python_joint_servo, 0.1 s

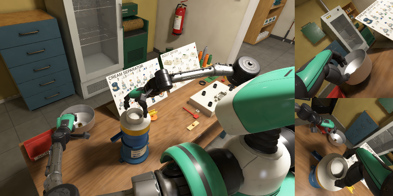R joints 120 -1 -92 89 79 -67 61, 454 212 1039, -1 1 -100, 82 57 -1, 81, tips 14 -1 124, 24 96 125, 7 96 125, -10 43 56, -22 42 51. L joints 52 82 -62 82 167 -10 -85, 618 490 874, 52 -8 -85, -83 16 -53, 27, tips 15 -26 124, 23 -68 125, 7 -68 125, -10 -40 66, -21 -39 60. Torso joints 220. Camera -80 401 1586, 70 -31 -64, -36 -93 6
right.servo_j([2.088, -0.012, -1.613, 1.546, 1.383, -1.172, 1.063])
right.gripper.move(0.081)
right.move_thumb(0.014, -0.001, 0.124)
right.move_index(0.024, 0.096, 0.125)
right.move_middle(0.007, 0.096, 0.125)
right.move_ring(-0.010, 0.043, 0.056)
right.move_little(-0.022, 0.042, 0.051)
left.servo_j([0.910, 1.428, -1.084, 1.437, 2.908, -0.174, -1.480])
left.gripper.move(0.027)
left.move_thumb(0.015, -0.026, 0.124)
left.move_index(0.023, -0.068, 0.125)
left.move_middle(0.007, -0.068, 0.125)
left.move_ring(-0.010, -0.040, 0.066)
left.move_little(-0.021, -0.039, 0.060)
torso.move(0.220)

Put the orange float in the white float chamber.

right.servo_j([2.129, -0.017, -1.580, 1.513, 1.436, -1.201, 1.026])
right.gripper.move(0.094)
right.move_thumb(0.015, -0.007, 0.124)
right.move_index(0.024, 0.101, 0.126)
right.move_middle(0.007, 0.102, 0.125)
right.move_ring(-0.010, 0.041, 0.061)
right.move_little(-0.021, 0.040, 0.056)
left.servo_j([0.903, 1.430, -1.072, 1.440, 2.900, -0.174, -1.464])
left.move_thumb(0.015, -0.025, 0.124)
left.move_index(0.024, -0.068, 0.125)
torso.move(0.219)
